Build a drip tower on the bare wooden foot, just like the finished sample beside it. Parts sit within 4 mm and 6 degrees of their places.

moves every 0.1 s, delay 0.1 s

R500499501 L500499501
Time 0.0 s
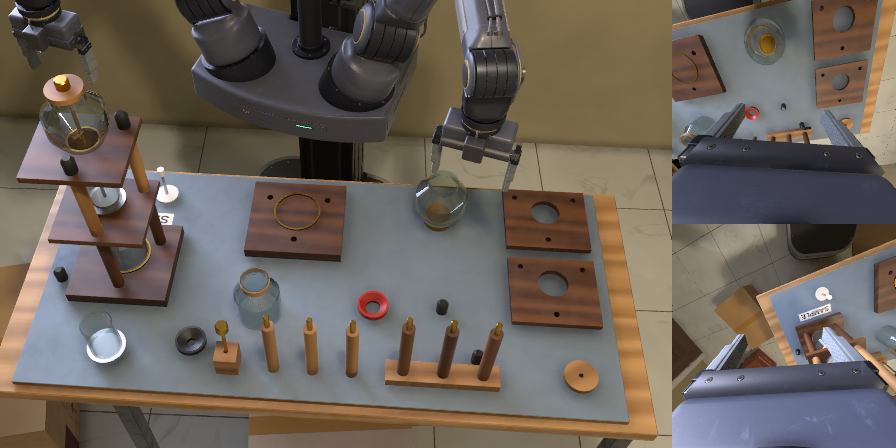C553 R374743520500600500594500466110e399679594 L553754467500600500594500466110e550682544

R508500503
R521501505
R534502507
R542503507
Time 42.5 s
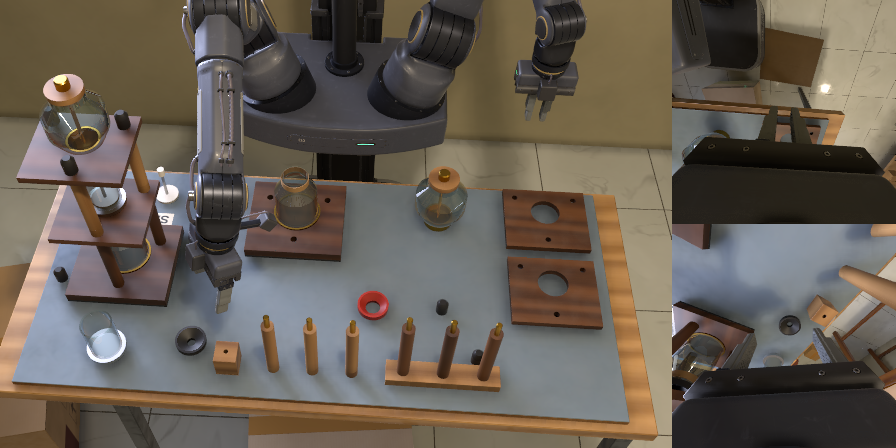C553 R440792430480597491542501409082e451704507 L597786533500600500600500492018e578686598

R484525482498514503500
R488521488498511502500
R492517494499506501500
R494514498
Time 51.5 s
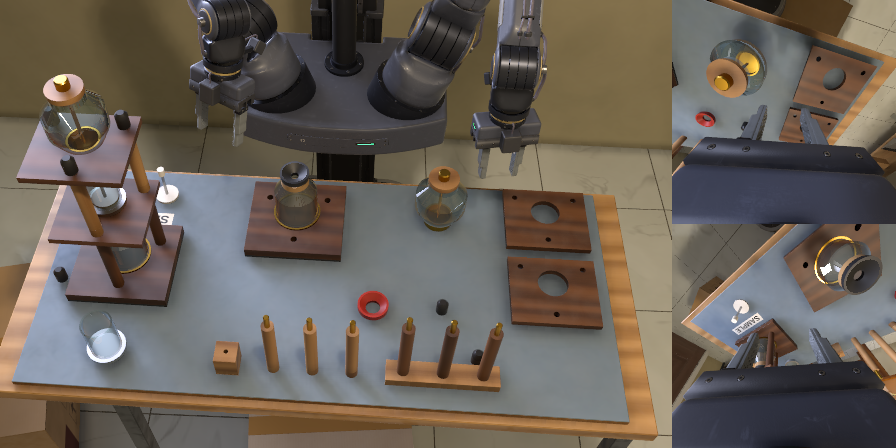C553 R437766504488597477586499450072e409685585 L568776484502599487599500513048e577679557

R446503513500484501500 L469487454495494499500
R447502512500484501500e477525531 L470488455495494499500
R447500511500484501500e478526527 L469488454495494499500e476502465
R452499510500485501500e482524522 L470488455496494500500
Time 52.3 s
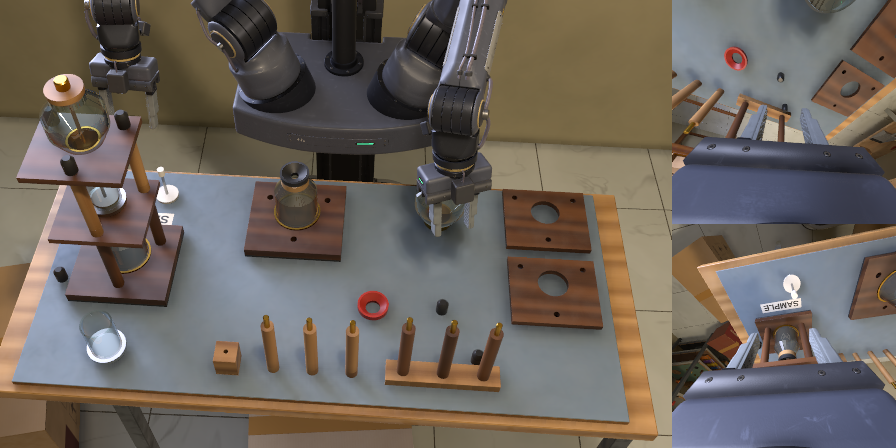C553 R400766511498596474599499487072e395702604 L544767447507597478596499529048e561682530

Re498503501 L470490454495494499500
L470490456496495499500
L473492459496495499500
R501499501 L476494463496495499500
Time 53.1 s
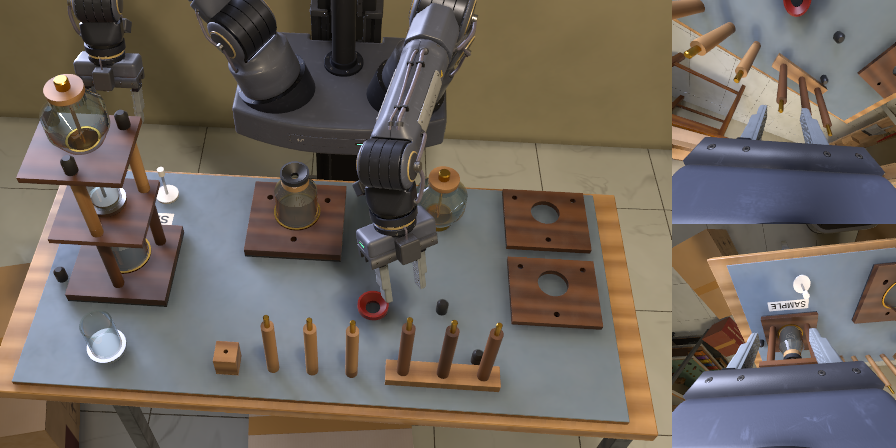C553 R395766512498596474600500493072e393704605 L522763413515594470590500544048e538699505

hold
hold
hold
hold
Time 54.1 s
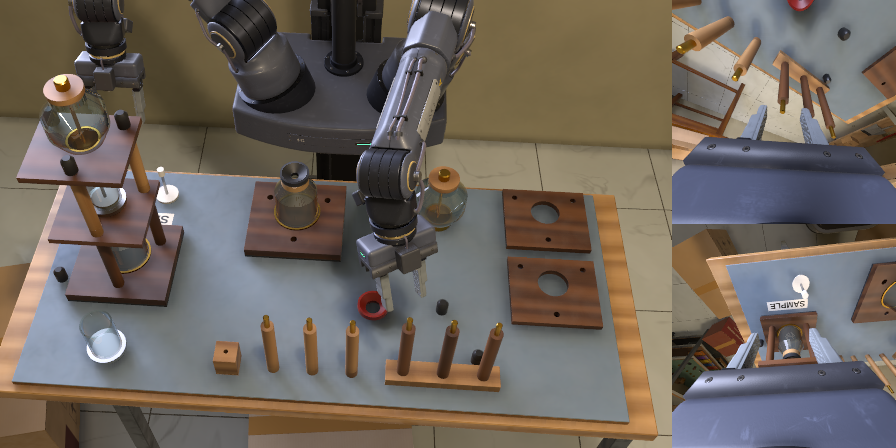C553 R395766511498596474600500493072e393704605 L523764413515594469590500544048e539700505

L502509499
L504518496
L505525494
L505526492
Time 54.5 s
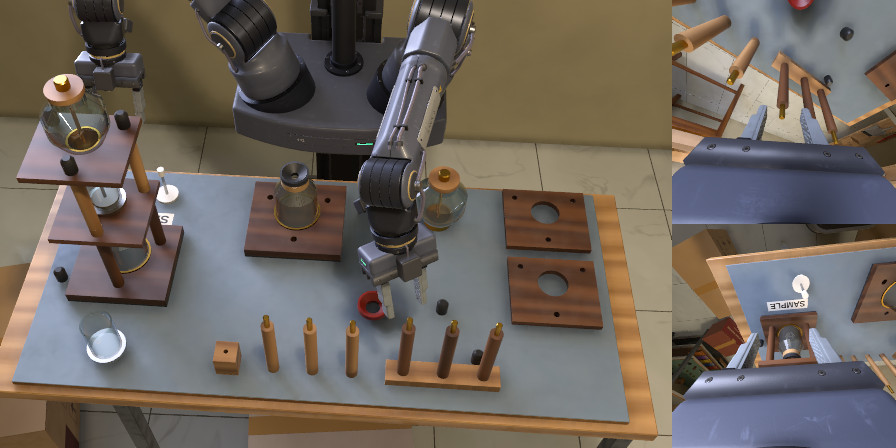C553 R395766511498596474600500493072e393704605 L524771411515594469590500544048e539702503

L505528492
L506528492
L505524493499501500500
L504520494
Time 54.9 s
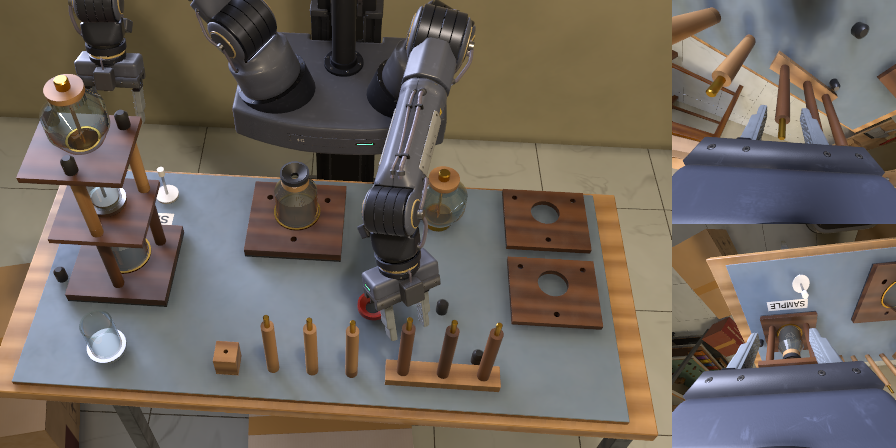C553 R395766511498596474600500493072e393704605 L526781408515594469590500544048e538706499

L503515496
L503512497
L502506498
hold
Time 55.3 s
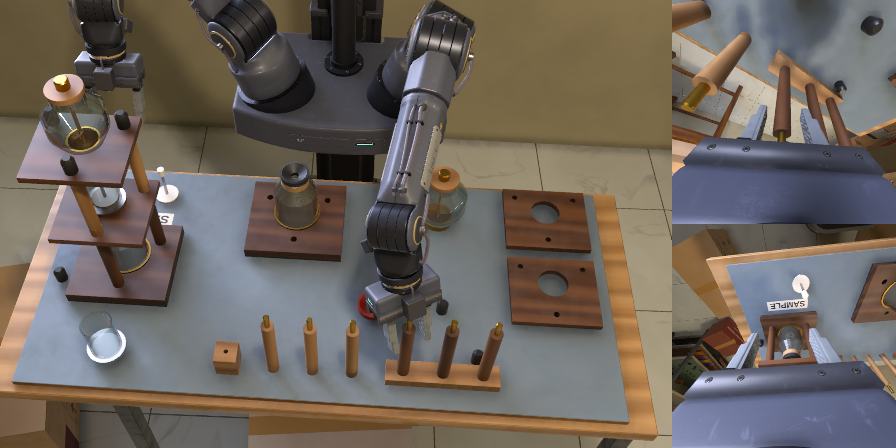C553 R395766511498596474600500493072e393704605 L527788406515594469590500543048e538710496

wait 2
L501499501500500500460
L501499501500500500460
L501499501500500500460
hold
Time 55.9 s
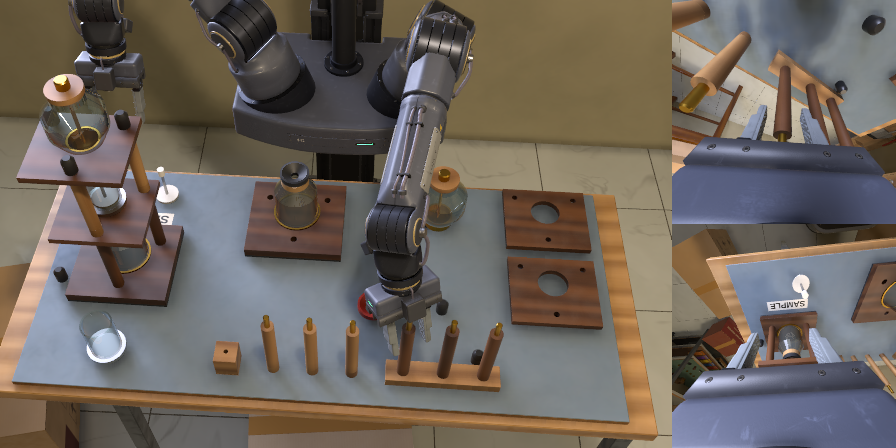C553 R395766511498596474600500493072e393704605 L527788405515594469590500543038e538710496

L501499501500500501462
hold
hold
hold
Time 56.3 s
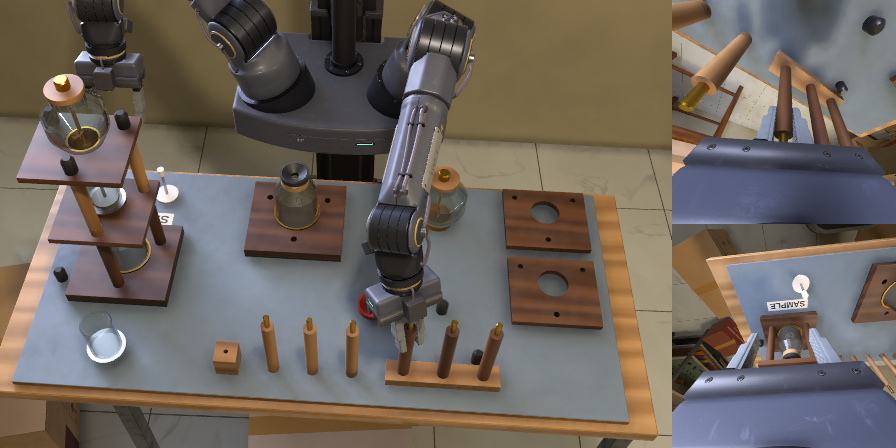C553 R395766511498596474600500493072e393704605 L527787405514594469590500543021e539710496

L501495501
L501487501
L499478505
L494473513
L487473524
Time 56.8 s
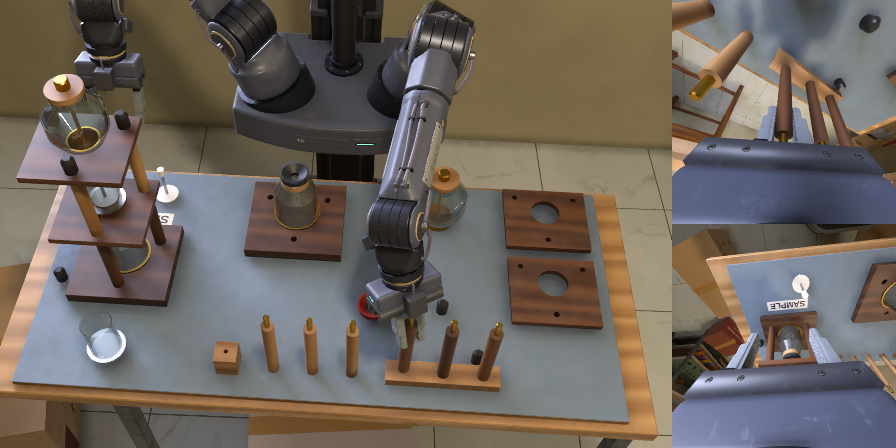C553 R395766511498596474600500493072e393704605 L527783406514594469590501543021e539708498

L480478535
L474485542
L471488544
L471489542
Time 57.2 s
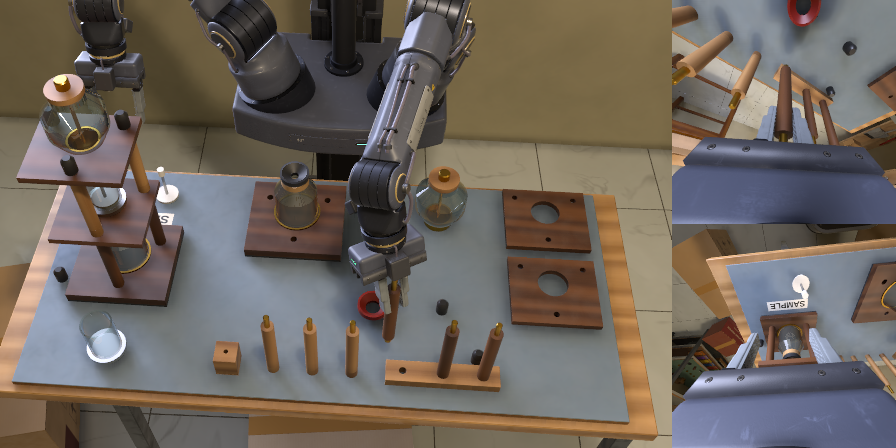C553 R395766512498596474600500493072e393704605 L517774421514594468590501543021e536695510

L469491543
L469493542
L469495542
L469496542
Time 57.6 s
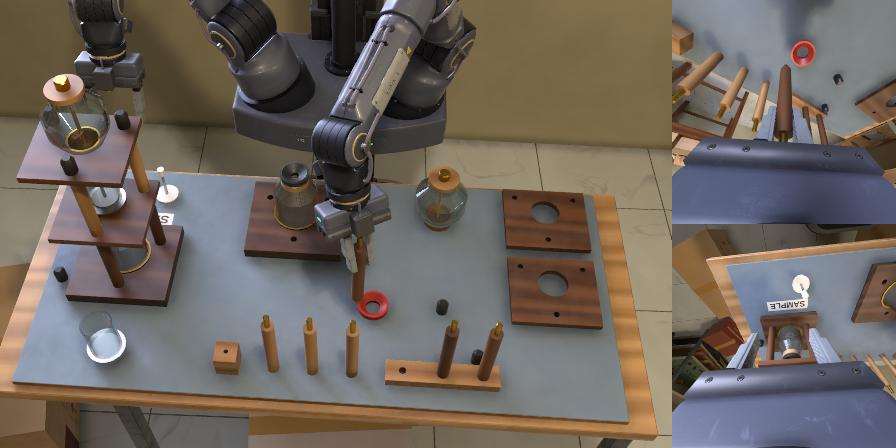C553 R395766511498597474600500493072e393704605 L504770438514594469590501543021e532688521

L469498542
L468500542
L468502542
L471505541
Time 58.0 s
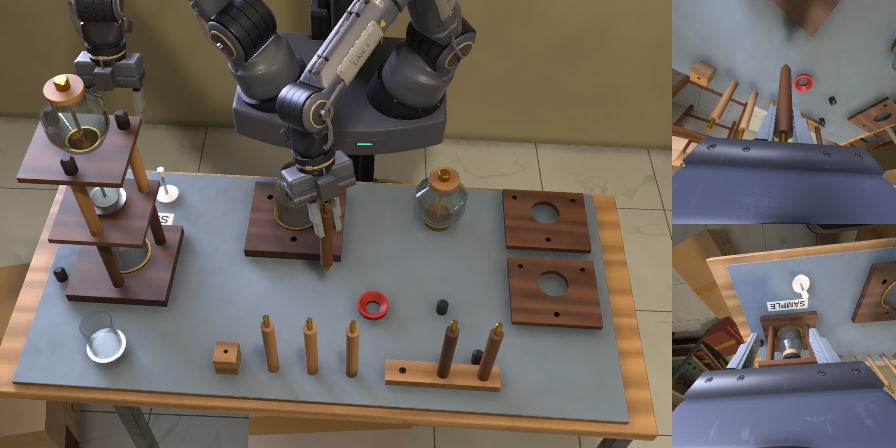C553 R395766511498596474600500493072e393704605 L490770455515594469590500543021e527685530

L475508539
L479509535
L484510530
L489510524
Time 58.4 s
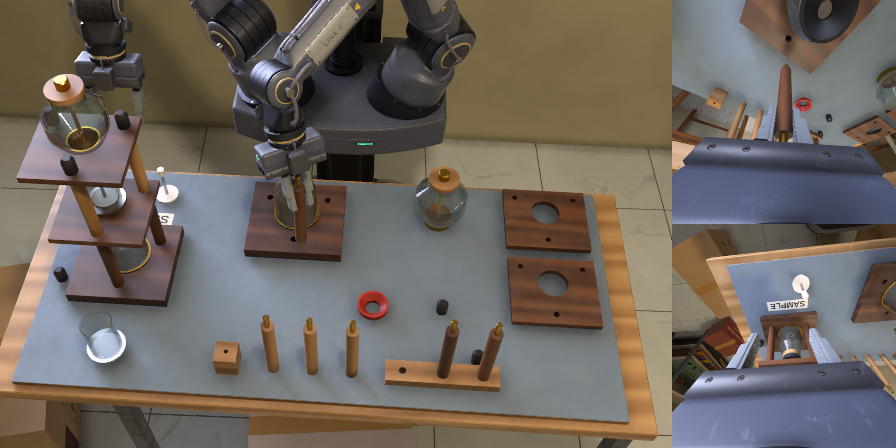C553 R395766512498596474600500493072e393704605 L480773468515594469590500543021e523684535

L493511518
L497509511
L500508506
L501505502
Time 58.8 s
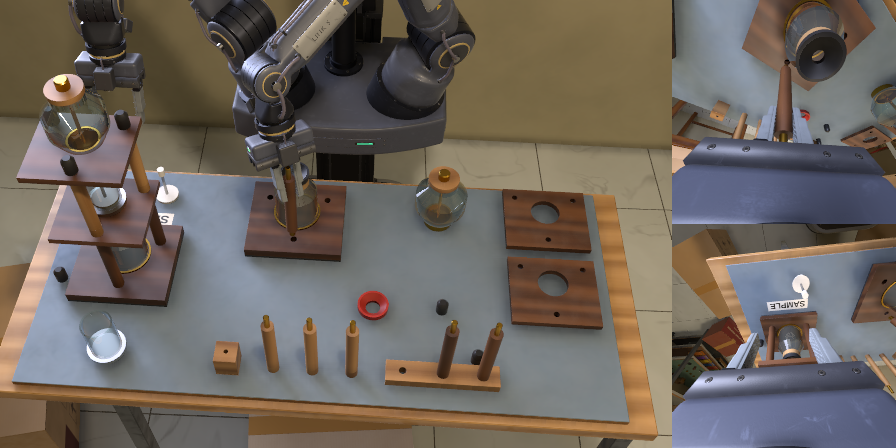C553 R395766511498596474600500493072e393704605 L477778476515594469590500543021e520684538

L501503501
L501501500
hold
hold
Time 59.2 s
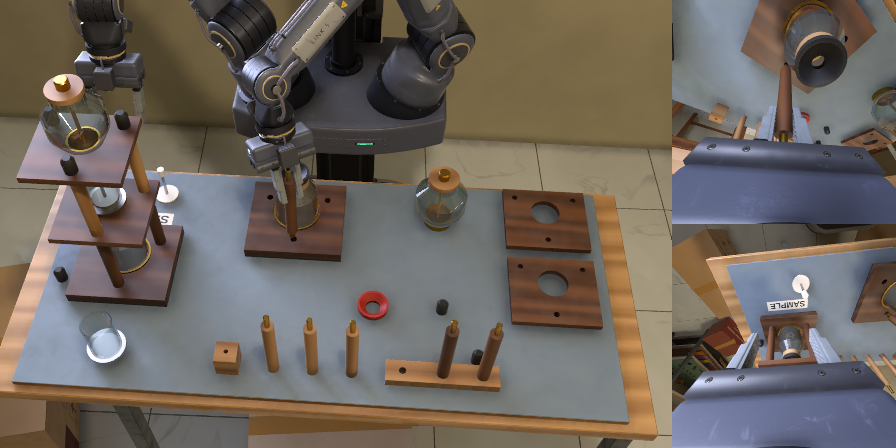C553 R395766511498596474600500493072e393704605 L476779476514594469590500543021e520684537

hold
L502502501
L503504500
L503505500
L502504501
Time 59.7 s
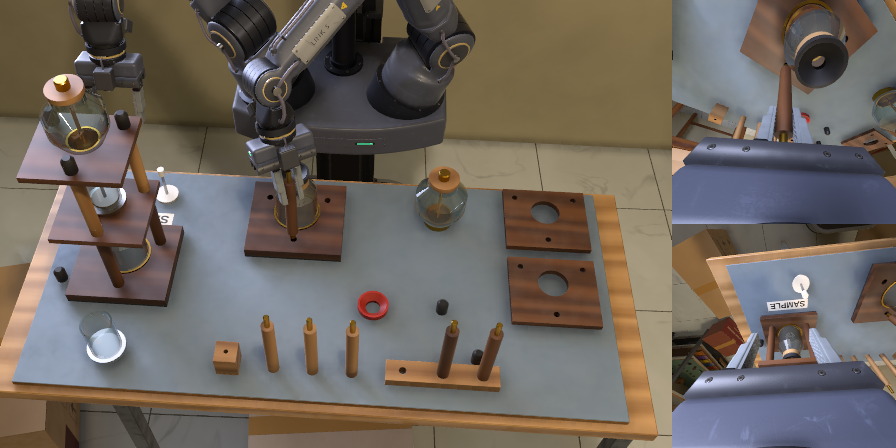C553 R395766512498596474600500493072e393704605 L477780476515594469590500543021e520684537

L501504501
L501504501
L501506501
L501507501
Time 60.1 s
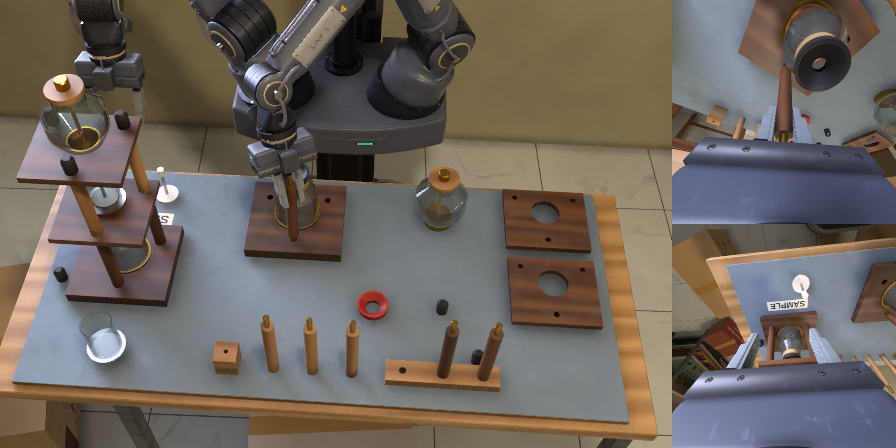C553 R395766511498596474600500493072e393704605 L477783476514594469590500543021e519685537

L501508501
L501508501
hold
L501501500
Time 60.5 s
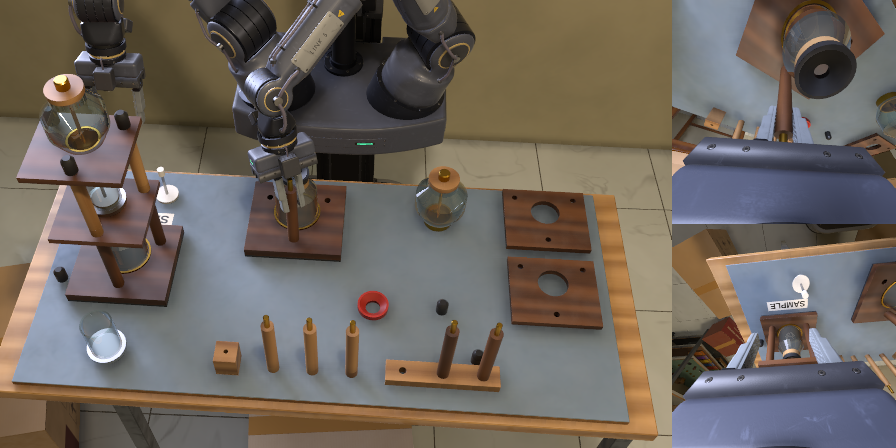C553 R395766511498596474600500493072e393704605 L477786476514594469590500543021e517686536

hold
hold
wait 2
L501499501500499500527
hold
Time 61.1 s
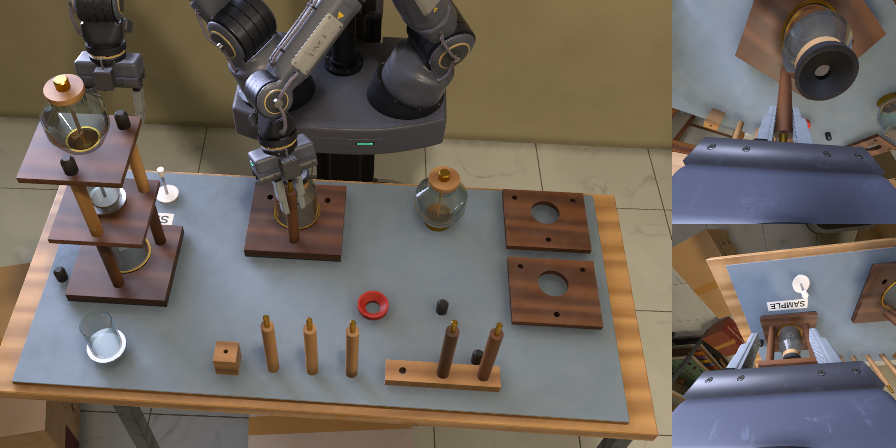C553 R395766512498596474600500493072e393704605 L477786476515594469590500543021e517686536

L501499501500500500500
hold
hold
hold
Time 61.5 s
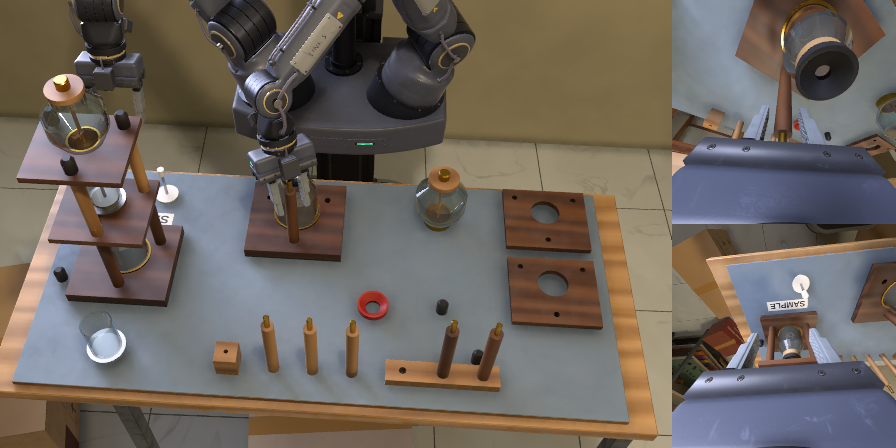C553 R395766511498596474600500493072e393704605 L477786476515594469590500543048e517686536

L500493503
L498480508
L496465513
L494455516
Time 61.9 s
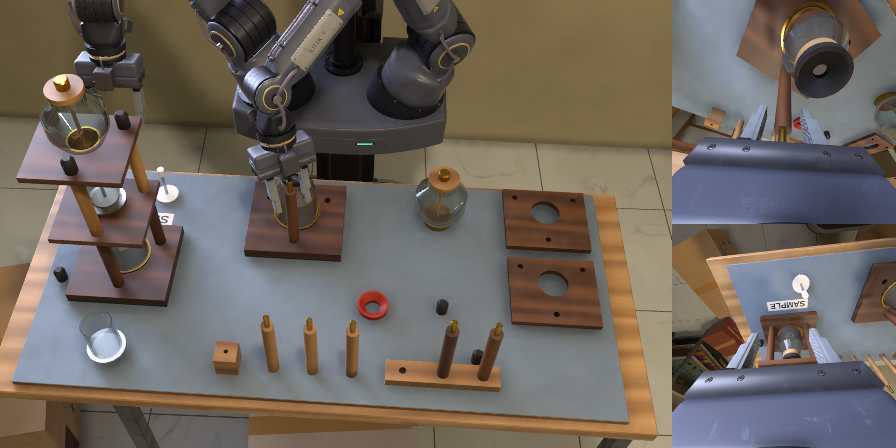C553 R395766511498596474600500493072e393704605 L476783477515594469590500543048e518685537

L498452512
L505454504
L517463491
L529471477
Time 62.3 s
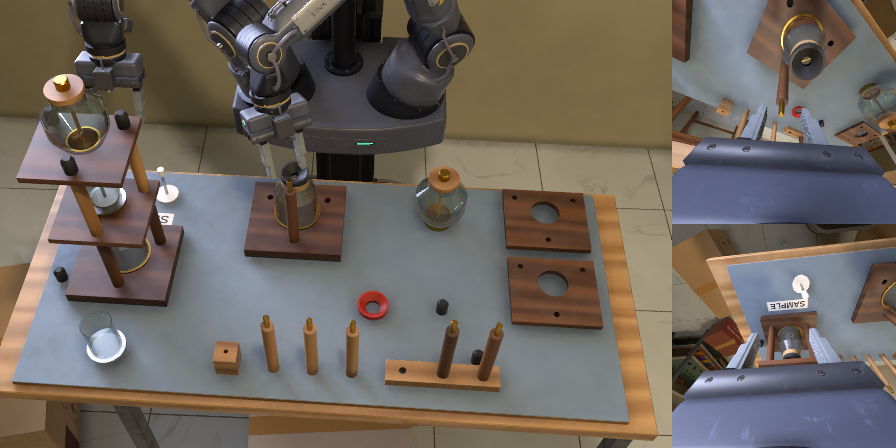C553 R395766512498596474600500493072e393704605 L476762481514594469590500543048e528679543

L537481468
L539485463
L538488462
L538491461
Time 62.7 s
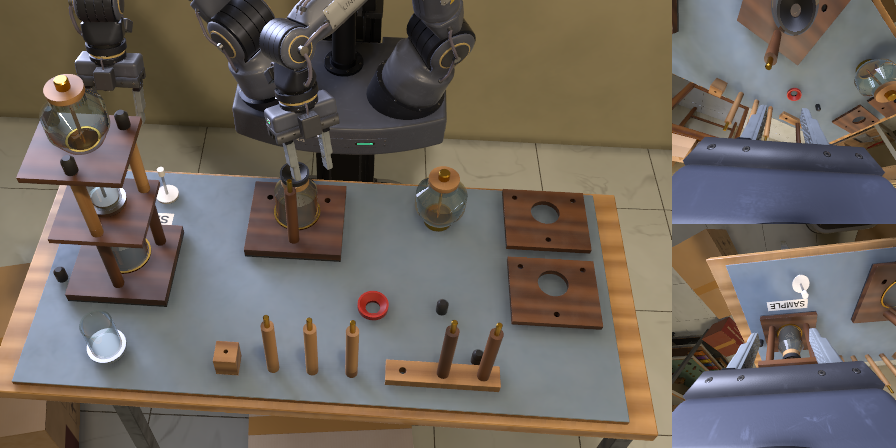C553 R395766511498596474600500493072e393704605 L491755468515594469590500543048e536679539

L538495460
L538498460
L538501460
L537504460
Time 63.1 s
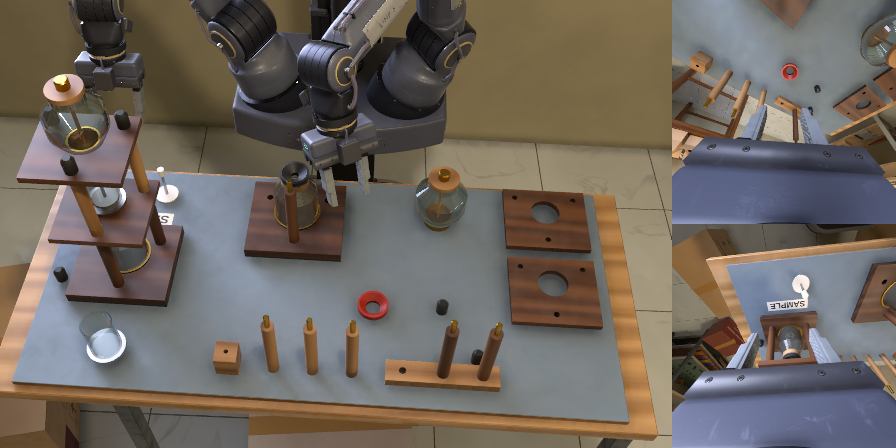C553 R395766511498596474600500493072e393704605 L506753451515594470590500543048e540681532

L537505460
L537506459
L536507461
L537508460
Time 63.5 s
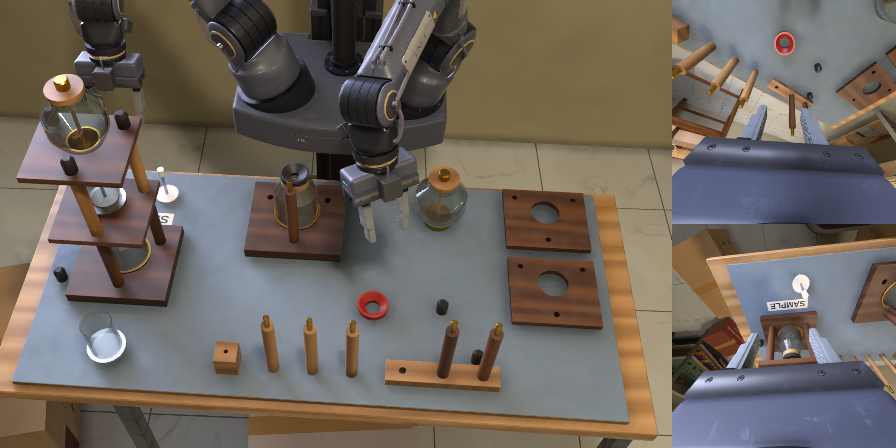C553 R395766511498596474600500493072e393704605 L521755434515594470590500543048e542686521

L535508463
L533508465
L529508469
L524509475
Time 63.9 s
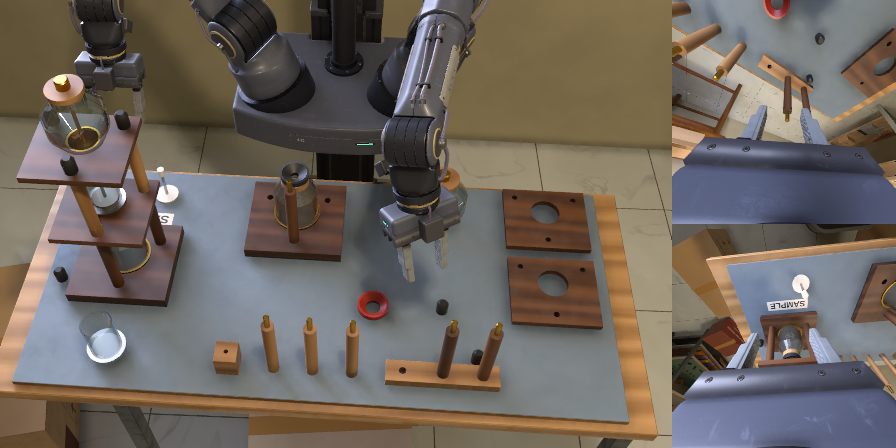C553 R395766511498596474600500493072e393704605 L534759420515594470590500543048e545691513

L517510482
L509511490
L504510496
hold
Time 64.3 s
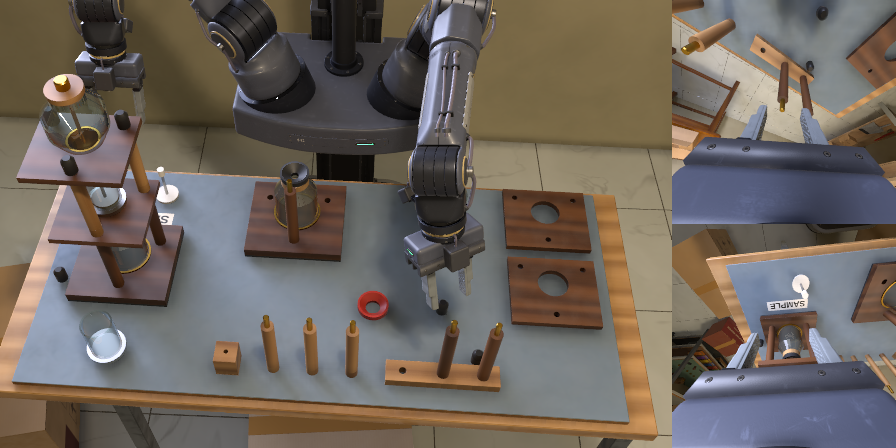C553 R395766511498596474600500493072e393704605 L541764412515594470590500543048e546697506

hold
hold
L501511497
L502523493
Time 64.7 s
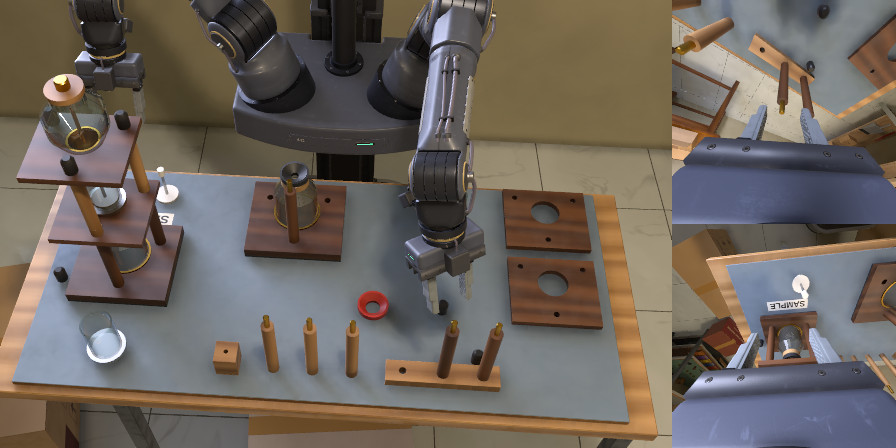C553 R395766512498596474600500493072e393704605 L541765411515594469590500543048e546698505

L504533491
L506533490499500500500
L506533491
L506529491
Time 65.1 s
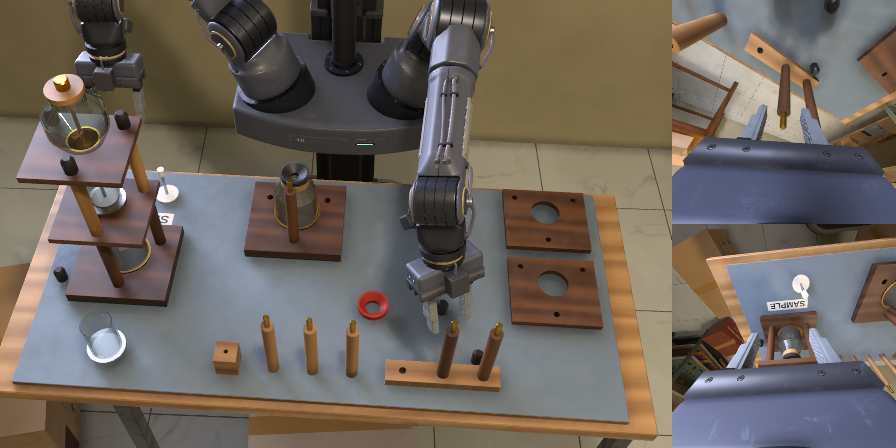C553 R395766511498596474600500493072e393704605 L543778407515594469590500544048e546704500

L504523493
L504516495
L502508498
hold
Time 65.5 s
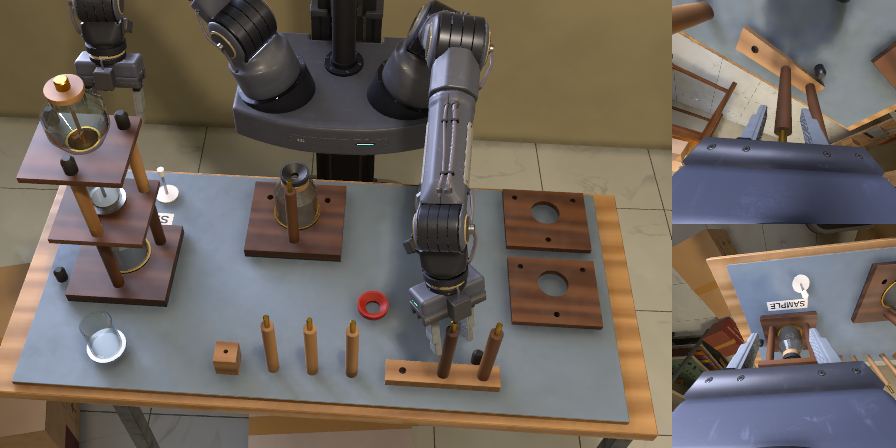C553 R395766511498596474600500493072e393704605 L544787404515594469590500544048e546708497

hold
L501499501
L501499501500500500460
L501499501500500500460
L501499501500500500460
hold
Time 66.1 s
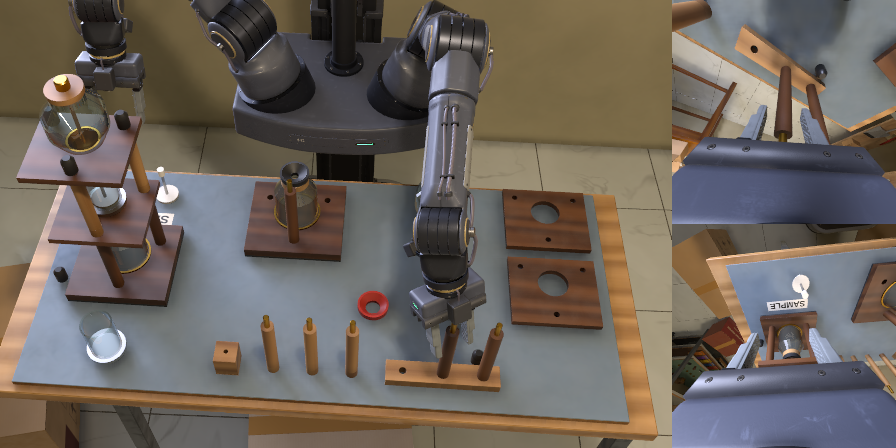C553 R395766511498596474600500493072e393704605 L544787404515594469590500543041e546708497

L501500501500500500460
hold
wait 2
L501498501
L501490501
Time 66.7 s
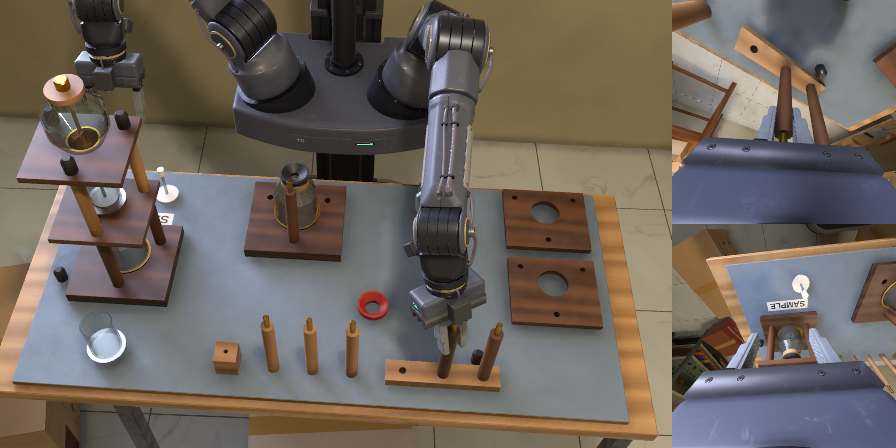C553 R395766511498596474600500493072e393704605 L544787404515594469590500543021e546708497

L499480502
R501499502 L490473507
L478472513
L466476521
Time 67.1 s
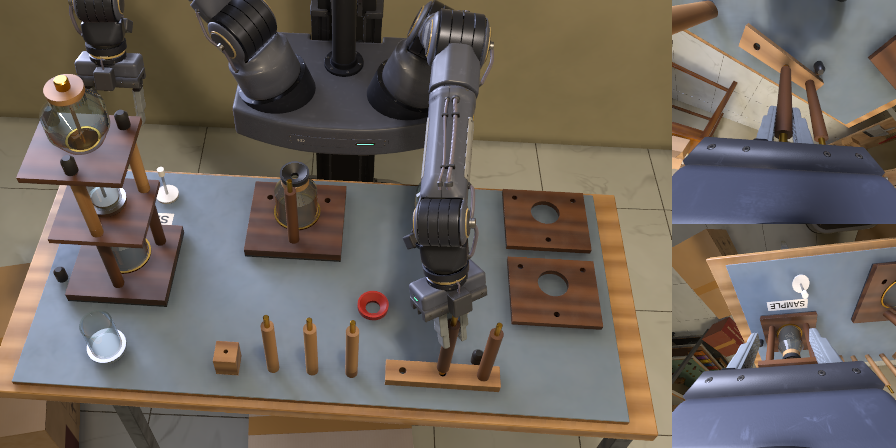C553 R395766511498596474600500493072e393704605 L543781405515594469590500543021e545706499

L459481526
L454484530
L454486531
L455487532
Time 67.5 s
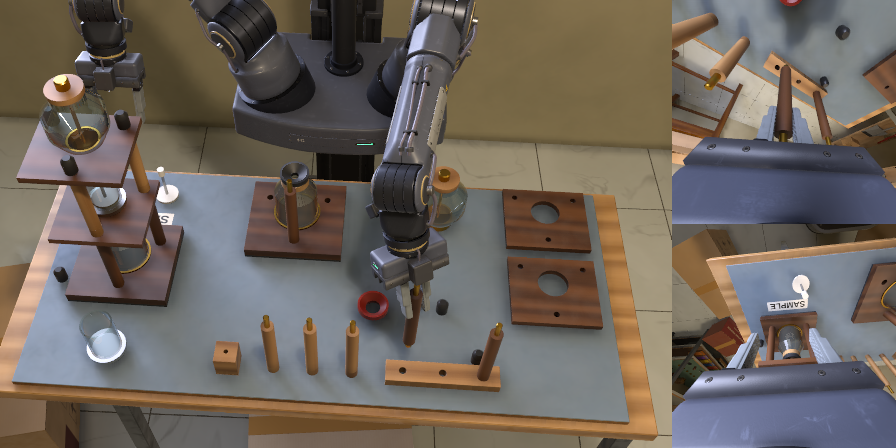C553 R395766512498596474600500493072e393704605 L524772416515594469590500543021e536696509

L456489533
L455489534
L457490534
L456491536
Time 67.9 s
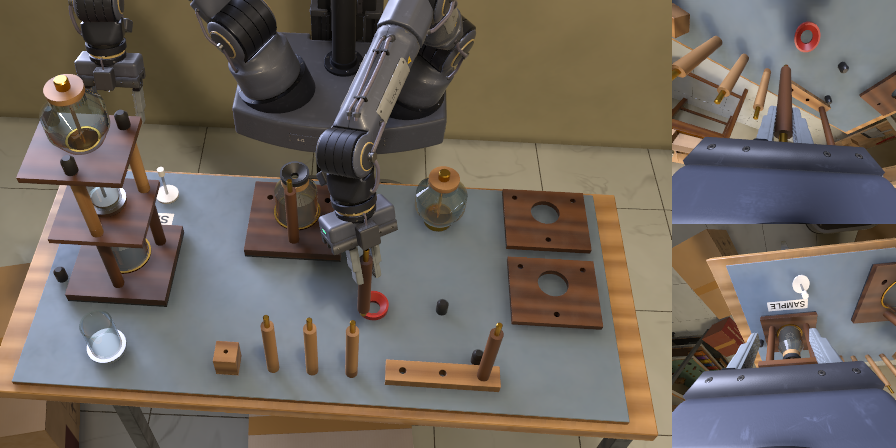C553 R395766512498596474600500493072e393704605 L505767429515594469590500544021e529692517

L457492537
L458493538
L459494538
L461496539
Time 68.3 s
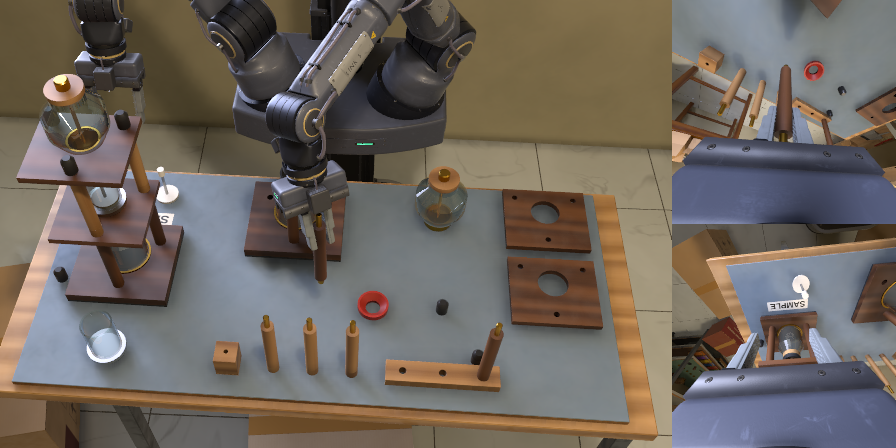C553 R395766512498596474600500493072e393704605 L486764444515594469590500543021e521689525

L461497541
L463498543
L465500545
L468502546
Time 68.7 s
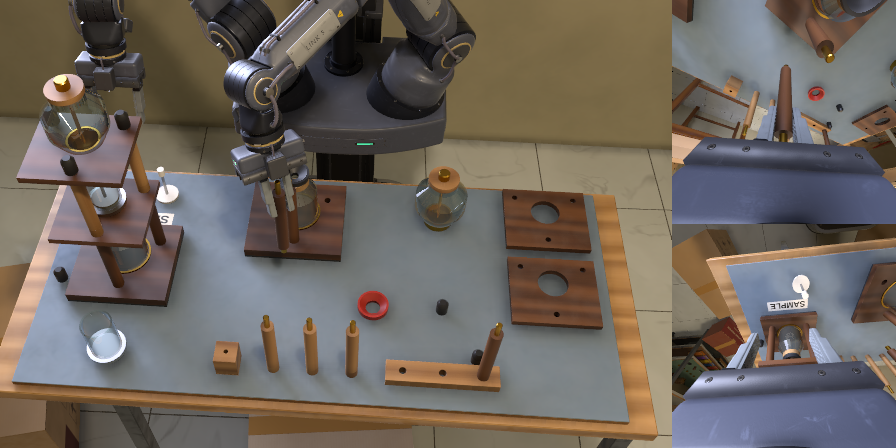C553 R395766512498596474600500493072e394704605 L470764461515594469590500544021e514688534

L471504548
L476508551
L483511552e495496521
L493515550
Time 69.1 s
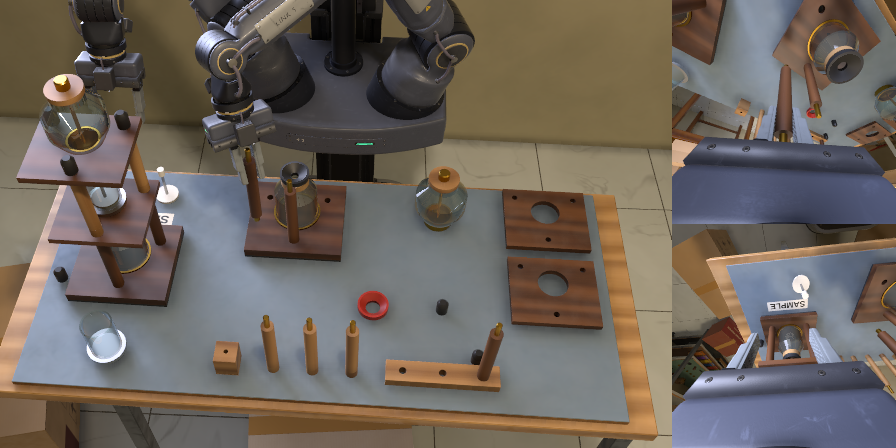C553 R395766512498596474600500493072e394704605 L459766478515594469590500543021e511687541

L503517546
L512518538
L516516529
L517515519
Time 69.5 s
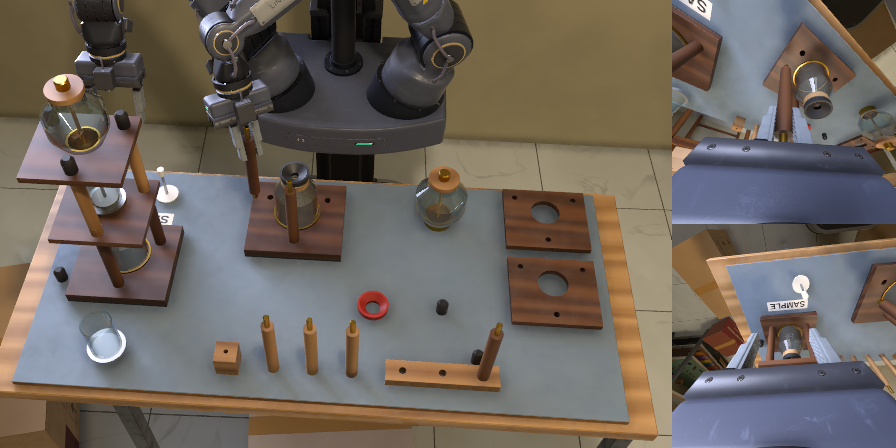C553 R395766512498596474600500493072e393704605 L459774498515594468590500543021e513683551

L514513512
L508509505
L504506502
L501504500
